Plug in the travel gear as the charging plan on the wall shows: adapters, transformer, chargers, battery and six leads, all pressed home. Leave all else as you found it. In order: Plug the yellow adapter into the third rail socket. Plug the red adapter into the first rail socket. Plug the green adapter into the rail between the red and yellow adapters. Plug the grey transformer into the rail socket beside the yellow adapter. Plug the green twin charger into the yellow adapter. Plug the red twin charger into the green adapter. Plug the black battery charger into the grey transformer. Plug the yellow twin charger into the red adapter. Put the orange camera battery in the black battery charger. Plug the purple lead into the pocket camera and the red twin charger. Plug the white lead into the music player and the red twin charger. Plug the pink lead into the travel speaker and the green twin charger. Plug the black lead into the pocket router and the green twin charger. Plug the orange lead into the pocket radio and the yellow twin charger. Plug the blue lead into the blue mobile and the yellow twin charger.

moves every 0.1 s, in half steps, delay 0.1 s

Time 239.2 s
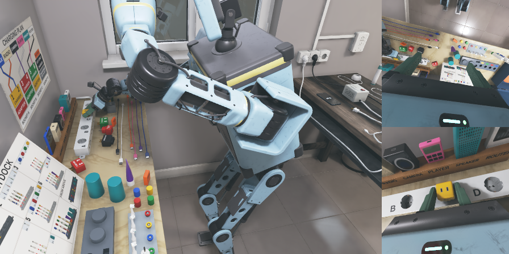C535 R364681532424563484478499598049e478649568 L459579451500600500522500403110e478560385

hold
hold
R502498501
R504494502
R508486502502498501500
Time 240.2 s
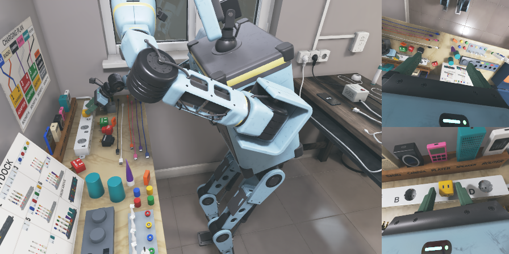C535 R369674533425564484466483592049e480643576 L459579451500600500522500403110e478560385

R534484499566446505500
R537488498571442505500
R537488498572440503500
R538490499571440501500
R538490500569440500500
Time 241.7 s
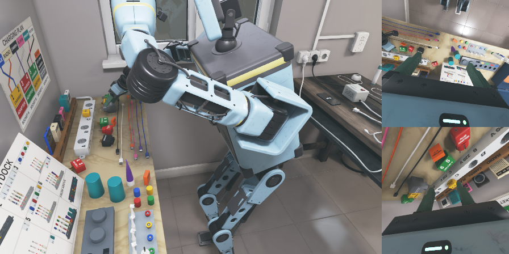C535 R401664531436577502484490402053e482615592 L459579451500600500522500403110e478560385

R527496500521476497500
R516498499510488498500
hold
hold
hold
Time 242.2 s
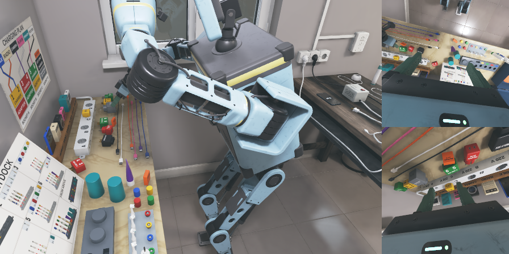C535 R405663531437578503496500400053e484614593 L459579451500600500522500403110e478560385

B500502500
B500508500
B500516500
R502498496 B499523500
B499528500
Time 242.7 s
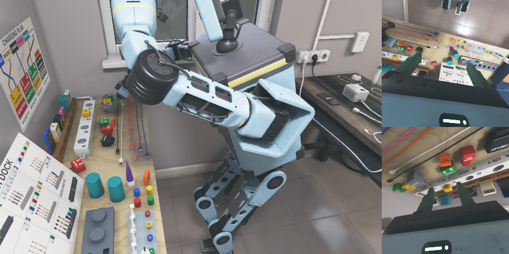C535 R406663526437578503496500400053e485614587 L460579446500600500522500403110e480560379

B499530500
B500530500
B500526500
B500520500
B499512500
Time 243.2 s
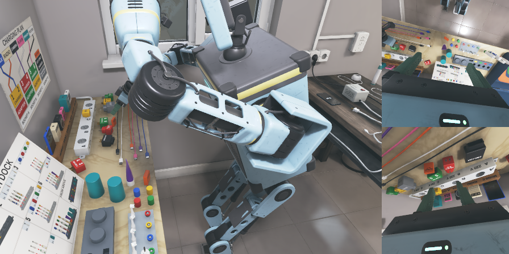C535 R410663511437578503496500400053e489614573 L464579430500600501523501403110e483560365

hold
hold
hold
hold
hold
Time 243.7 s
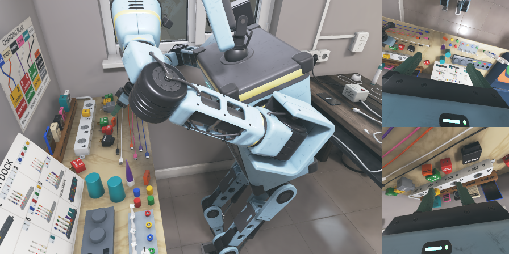C535 R410663511437578503496500400053e489614572 L464579431500600500522500403110e484560364

hold
hold
hold
hold
hold
R495512497
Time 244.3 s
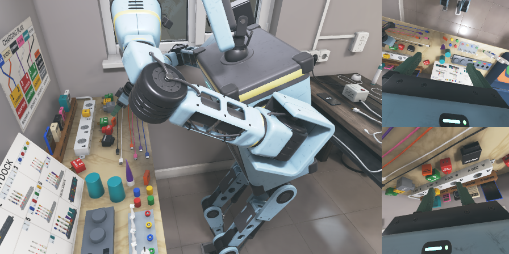C535 R410663511437578503496500400053e489614572 L465579430500600500522500403110e484560364

R487526496
R477544493499502502500
R470560494
R470568494
R471570495501500503500
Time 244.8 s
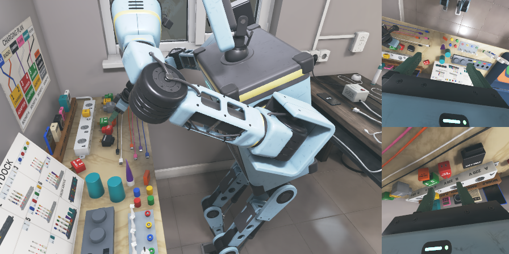C535 R404674509437577503495500400053e486621568 L465579430500600500522500403110e484560364

R479564499
R485554499
R491542500
R493532501
R495522502
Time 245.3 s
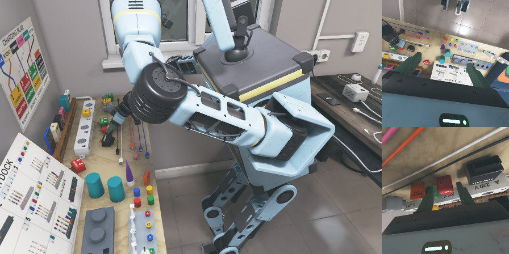C535 R400689509436577503495500400053e484628564 L465579430500600500522500403110e484560364

R497514501
hold
hold
hold
R500500500500500500460
R500500500500500500460
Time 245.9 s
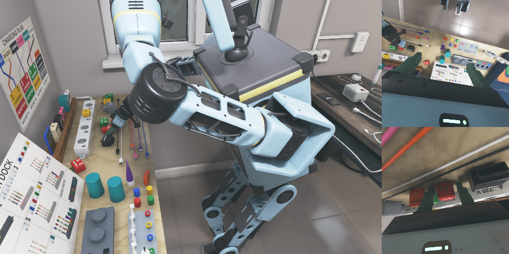C535 R399691509436577503495500400053e484629563 L465579430500600500522500403110e484560364

R500500500500500500460
R500500500500500500490
R503494499500500500490
R504484500500500500490
R505468498498502499500
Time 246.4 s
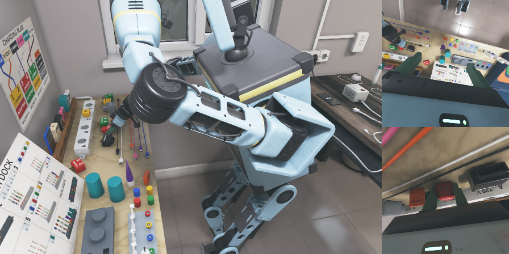C535 R400691509436577503495500400036e484628564 L465579430500600500522500403110e484560364

R510454498497502501500
R511444496490510502500
R506442492479520501500
R496442485467534504500
R489452481454548504500
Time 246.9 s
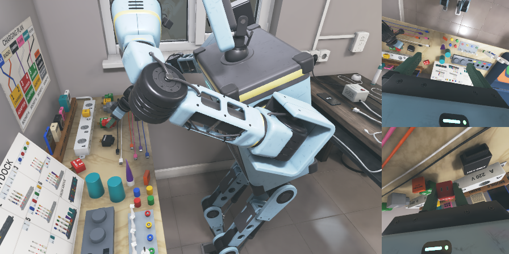C535 R401677507435576502484489402036e485624566 L465579430500600500522500403110e484560364

R483462476440560504500
R477470473436566504500
R475476470433568505500
R471480468431568505500
R469484467429566504500
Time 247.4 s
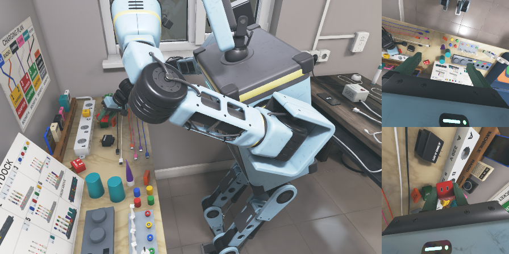C535 R396668500432573497439441447036e483631561 L465579430500600500522500403110e484560364

R469488467428564501500
R470492466429564499500
R468494465428564498500
R468498465428564498500
R468500465427564496500
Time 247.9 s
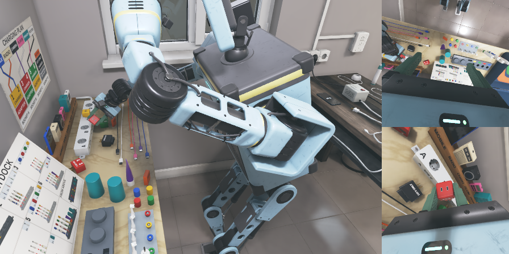C535 R388665491429570489432436534036e480645549 L465579430500600500522500403110e484560364

R470506466427562494500
R469510467427560494500
R473516469434554495500
R475520473444546495500
R480522477460532496500
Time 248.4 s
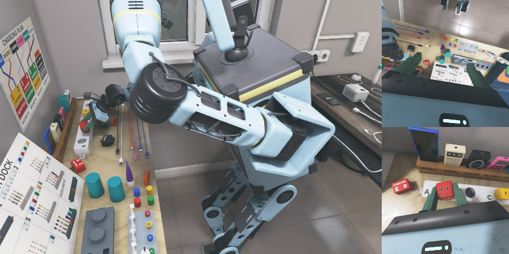C535 R380668482426566484465484592036e481658531 L465579430500600500522500403110e484560364

R485518481477520498500
R490510489489510499500
R495502496496504500500
R500500500
hold
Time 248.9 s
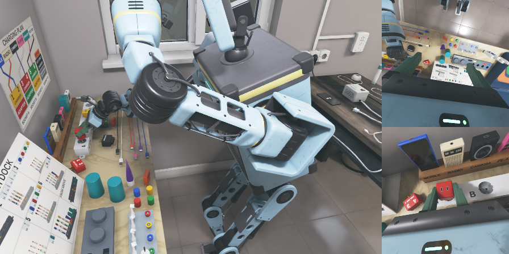C535 R377671479425564483478500598036e481660526 L465579430500600500522500403110e484560364

hold
R500502500
R498506499
R498510499502498501500
R499510497501498503500
R498510499
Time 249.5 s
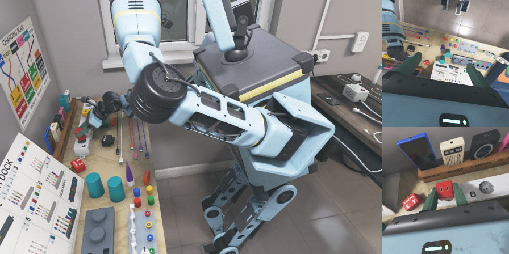C535 R377673478425564483477499597036e482661526 L465579430500600500522500403110e484560364

R498512499500498500500
R498512499500498500500
R500512500
R500512500e501498507
R502512501e500496509
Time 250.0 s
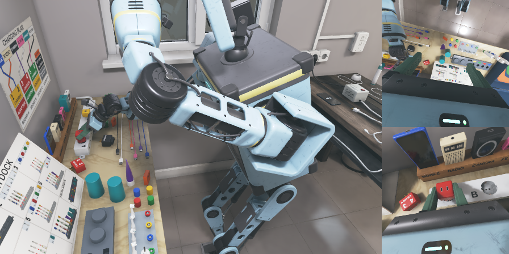C535 R376676478425563482476499597036e482661526 L465579430500600500522500403110e484560364

R502512501e501498507
R502512501e500500504
R500514500e500498504
R500518500e500498504
R502520501e499498506
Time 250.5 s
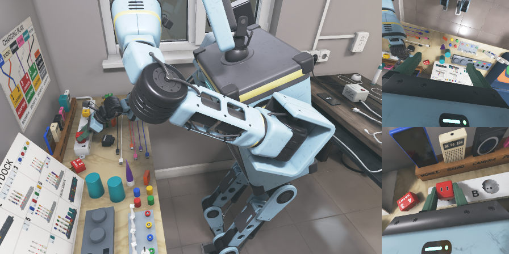C535 R376678478424563482476499597036e482660528 L465579430500600500522500403110e484560364

R500522500e499498506
R500520500e499496506
R500524500e500498504
R500528500e500498504
R500532500e500498504
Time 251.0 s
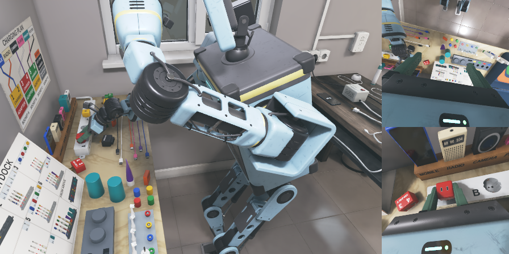C535 R376679478424562482477499597036e482659530 L465579430500600500522500403110e484560364

R500536500e500498504
R500540500e500498504
R500538500e497498505
R500542500e498500504
R500546500e501500503
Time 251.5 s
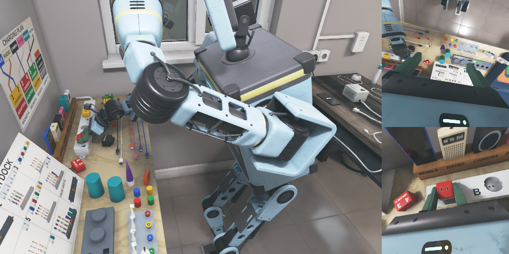C535 R376680478423561482477499597036e482658532 L465579430500600500522500403110e483561364

R500548500e502500501
R496504500501500498500e501502498 L493504501
R497506501502500496500 L491504500
hold
hold
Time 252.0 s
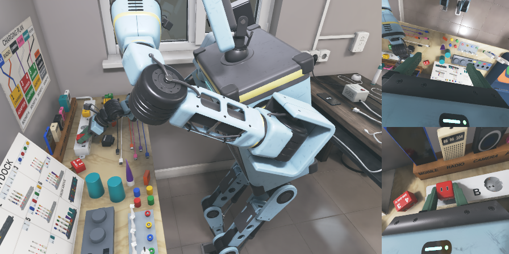C535 R376681478424562482477499597036e481658532 L464580430500600500523500403110e483561364

hold
hold
R498502499500500500500
hold
hold
hold
R500500500
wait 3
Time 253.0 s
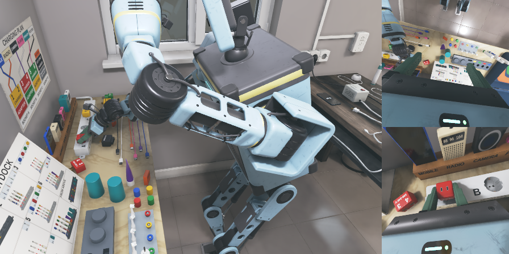C535 R376681478424562483477499597036e481658532 L465580430500600500522500403110e483560364

R500500500500500500513
hold
hold
R500502500
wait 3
R504498500
R508494502501498498500
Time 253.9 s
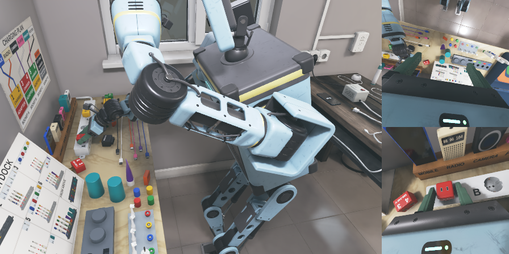C535 R376680478424562482477499597049e481658532 L464580430500600500522500403110e483560364

R514484509497502496500
R516474517489510495500
R518470531476522490500
R519470549463534489500
R517476570449548486500
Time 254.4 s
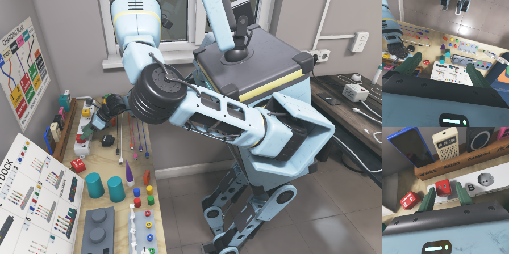C535 R380674482425564482488513598049e485658535 L464580430500600500523500403110e484560364

R515484583435560482500
R514490587432566480500
R509492587430568479500
R508496588430568479500
R506498589431570482500
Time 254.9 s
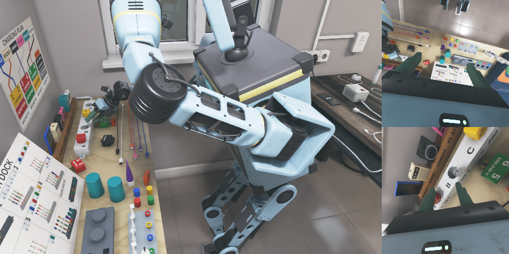C535 R384671506427567484545563563049e493664534 L465580430500600500522500403110e483560364

R505498591433570483500
R505498591432570480523
R503498590434570481500
R501500589433572483500e486494498 L500500500
R501502589433574483500e490486524
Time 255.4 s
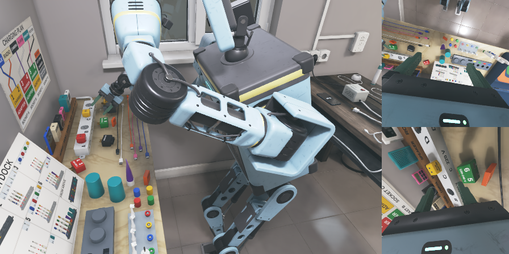C535 R385670530430570486571566477072e491666528 L464580430500600500522500403110e483561364

R499500593435574482500e490480535
R500502591434574484500e485478531
R500504591434574484500e484476528
R498504592438572486500e476474517
R495508593443570486500
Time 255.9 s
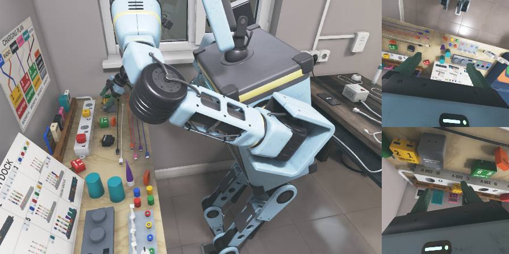C535 R385671555433574488536518409072e487660535 L465580430500600500522500403110e484560364

R493510588451560487500
R492512576464544492500
R493508561478528496500
R496506545490514497500
R497502525496506498500
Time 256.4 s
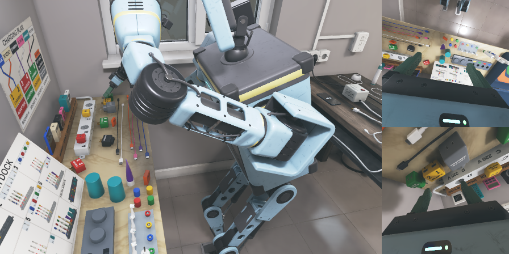C535 R383674576435576490494481402072e480652539 L465580430500600500522500403110e483560364

hold
R499500502
hold
R500500500502500501460
R503502499502498501460
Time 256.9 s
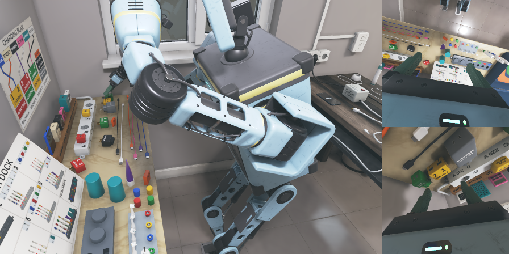C535 R383674577435575490493481402064e479651540 L465580430500600500522500403110e483560364

R504506500504494500460
R510510503509490500470
R514514502511486501500
R519518502514484502500
R521520503517482502500
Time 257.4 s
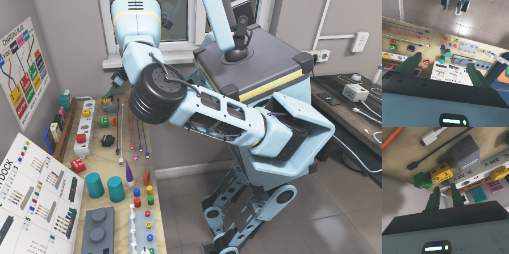C535 R386677578436576490503490401026e483653541 L465580430500600500522500403110e483560364

R521530503515482501500
R516536503513484502500
R508542502509490500500
R500544500506494501500
R491538500
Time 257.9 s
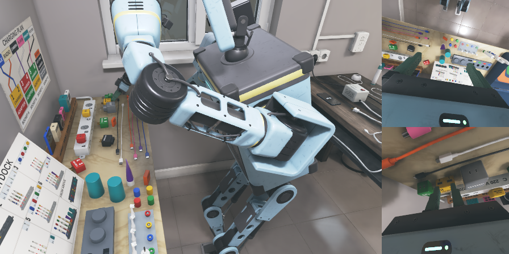C535 R389687579436576490515500401026e488656542 L465580430500600500522500403110e483560364

R485526499
R477512498
R473504496
R476500495
R481498498e489486508
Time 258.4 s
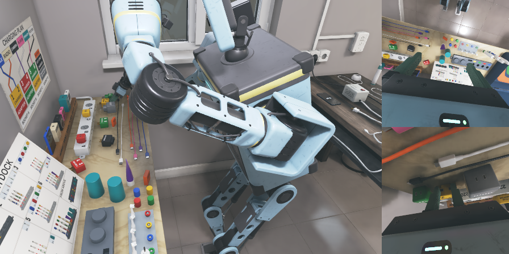C535 R383691578436576490516501401026e483653541 L465580430500600500522500403110e484560364

R489488499e497490512
R497472501
R506458512505506504500
R510448529511516510536
R515452543517522515500
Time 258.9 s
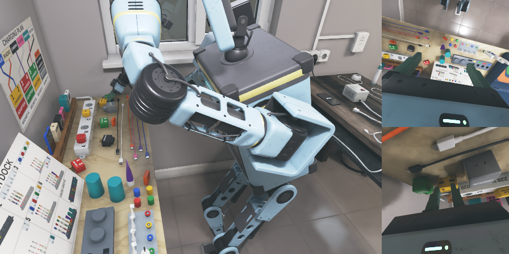C535 R383681582432573500508507401043e485654543 L465580430500600500522500403110e483560364

R516460554521528517500
R512474553519526516500
R509486542515520514500
R505496527509512509500
hold
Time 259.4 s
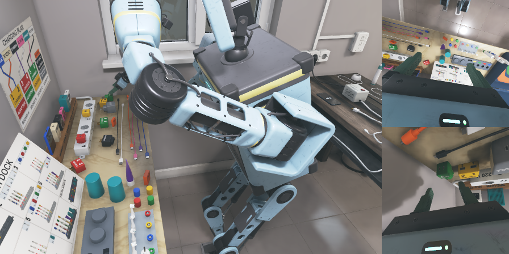C535 R386676593426564521489520403062e491658542 L465580430500600500522500403110e483561364

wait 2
R500500500
R500502500
R497510501
R492524503
R488538503
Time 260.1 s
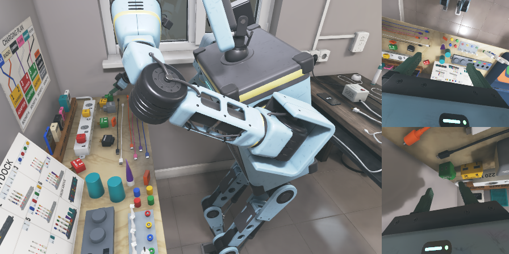C535 R385679593426564521489520403062e491658542 L465580430500600500522500403110e483560364

R487544505
R488542506
R491536505
R494528504
R495522502
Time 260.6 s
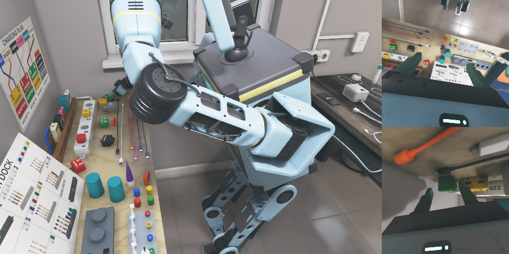C535 R382689594426564521489520403062e488657541 L465580430500600500522500403110e483560364

R497514501
R500510500
R500504500
hold
hold
